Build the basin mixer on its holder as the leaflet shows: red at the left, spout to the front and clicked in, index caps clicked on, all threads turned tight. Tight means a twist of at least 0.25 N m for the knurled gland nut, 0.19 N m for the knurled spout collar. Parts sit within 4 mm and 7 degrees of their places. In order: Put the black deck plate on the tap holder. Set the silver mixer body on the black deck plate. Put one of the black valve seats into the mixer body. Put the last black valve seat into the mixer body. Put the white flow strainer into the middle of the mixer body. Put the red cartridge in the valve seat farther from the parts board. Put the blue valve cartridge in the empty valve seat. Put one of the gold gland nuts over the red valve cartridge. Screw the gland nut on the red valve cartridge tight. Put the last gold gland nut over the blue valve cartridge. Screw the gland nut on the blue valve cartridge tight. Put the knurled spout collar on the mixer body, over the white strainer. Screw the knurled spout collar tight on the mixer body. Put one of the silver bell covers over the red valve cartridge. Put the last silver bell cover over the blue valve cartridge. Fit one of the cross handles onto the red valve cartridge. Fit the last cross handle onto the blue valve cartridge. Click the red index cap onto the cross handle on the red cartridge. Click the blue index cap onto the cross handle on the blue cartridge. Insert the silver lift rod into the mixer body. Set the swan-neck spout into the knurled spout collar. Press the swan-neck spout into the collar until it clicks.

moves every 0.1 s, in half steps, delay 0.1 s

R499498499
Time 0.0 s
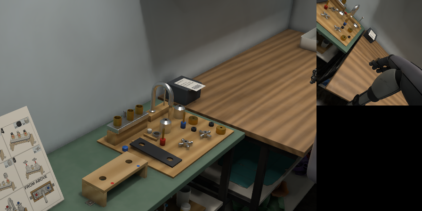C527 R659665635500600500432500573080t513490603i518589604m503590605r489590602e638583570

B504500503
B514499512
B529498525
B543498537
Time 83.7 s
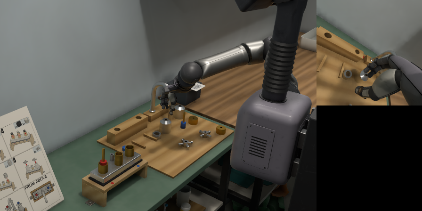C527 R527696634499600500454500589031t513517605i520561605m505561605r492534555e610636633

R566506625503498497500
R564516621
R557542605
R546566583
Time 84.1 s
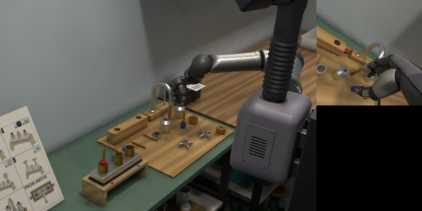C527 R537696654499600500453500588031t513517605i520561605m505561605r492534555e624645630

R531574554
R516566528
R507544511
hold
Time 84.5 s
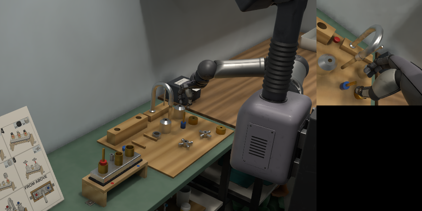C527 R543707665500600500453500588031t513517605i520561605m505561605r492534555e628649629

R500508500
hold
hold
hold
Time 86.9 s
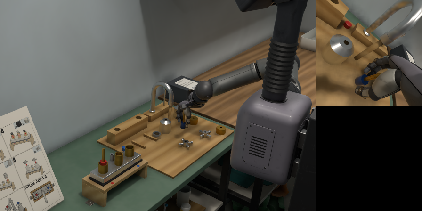C527 R543726665500600500453501588031t513518605i520561605m505561605r492534555e620647632

Rm500495500
Rt500504500i500496500m500495500
Rt500503500i500496500m500495500
Rt500503500i500496500m500495500
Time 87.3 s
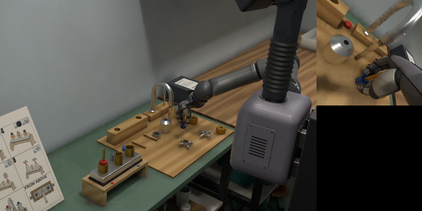C527 R543726665501600500453501588018t513524604i520556605m505554605r492534555e620647632

Rt500499500i500496500m500499500
Ri500496500m500501499
Ri499496500
Rt500505499i499500500m500497499
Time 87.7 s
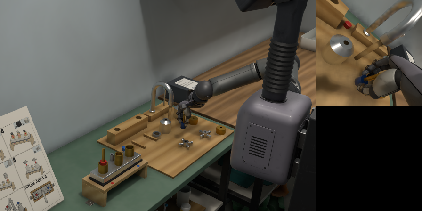C527 R543726665500600500453501588017t513523605i521552605m505553605r492534555e620647632

Rt501510498i499499499m500495499r500500498
Rt501507499i500500499m500496500
R498496499r500500497
R498482496t500505499i500497500m500496499
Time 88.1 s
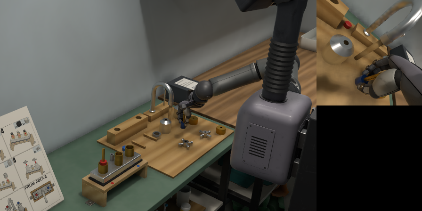C527 R543726665500600500453501588015t513525604i520553605m505552605r492534554e620647632

R494464488502502501500r500500498
R483452461502504501500r500500498
R469450426500506500500i499498499
R458452396500508500500
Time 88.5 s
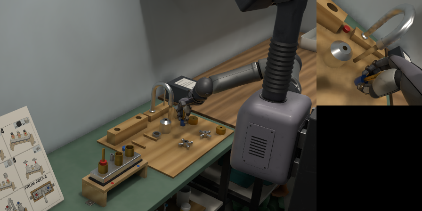C527 R542721662500600500454500589015t513525605i520553606m506552606r492534551e622647631

R449456379500510500500r500501499e452474512
R446458372500510500500t500506498r500501499
R446460369500510500500t500507498i500497499r500501499
R445460371500508500500t500508498m499495498r500501498
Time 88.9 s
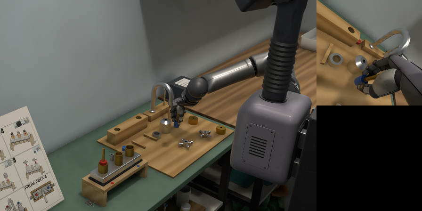C527 R534714644500600500458500591015t513525604i520553605m506552606r492535550e616643633

R442460371501508498500
R441460373500508497500r500501498
R437460375498510499500
R433460376498510499500e368460473
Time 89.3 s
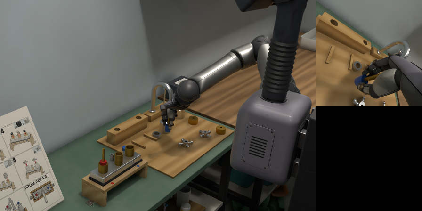C527 R525708625500600500463500593014t513525604i520553605m505552605r492536548e600635633

R430460377500510500500e366466462
R427460377500510500500e367472452
R424460380500510500500
R422460380500508500500
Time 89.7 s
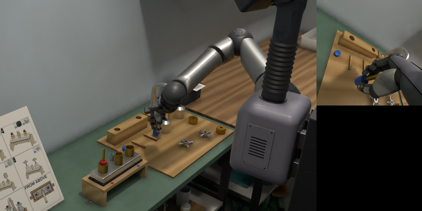C527 R514702606500600500468500595014t513525604i520553605m505552605r492536548e579629628

R422460383500508500500
R422462386500508500500e395488420
R427468393499508502500e407496420
R441486414499506502500e428508437
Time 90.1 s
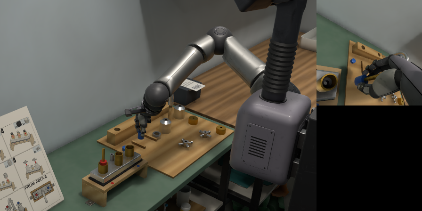C527 R502696588501600501473500596014t513525604i520553605m505552605r492536548e560625617

R459504439499504502500
R479512465
hold
Rt498505499i500499500m500496498
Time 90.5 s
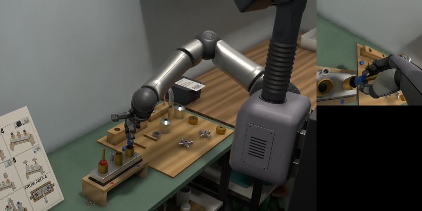C527 R496696579501600500475500597014t513525604i520553605m505552605r492536548e550627608

hold
Rr500500501
Rt500505498
hold
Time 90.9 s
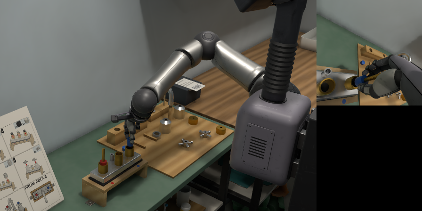C527 R495697579500600500475500597015t512525605i520553605m505552605r492536548e549627608

hold
hold
R501498498
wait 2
R501500498506500499500
R500502500507500501500
